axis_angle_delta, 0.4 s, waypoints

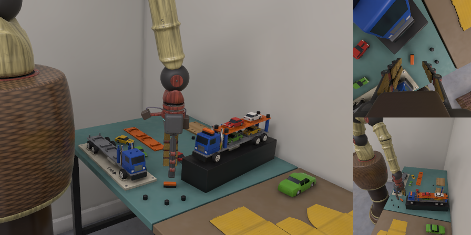R 383 -297 74, 0 0 -100, -70 -72 0, 63. Base. Camera -354 -944 573, 72 62 -33, 66 -75 4

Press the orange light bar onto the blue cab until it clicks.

position: 0.0 0.0 -1.8; rotation: -0.12 -0.10 -0.99 2.5
base: 0.0 0.0 0.0
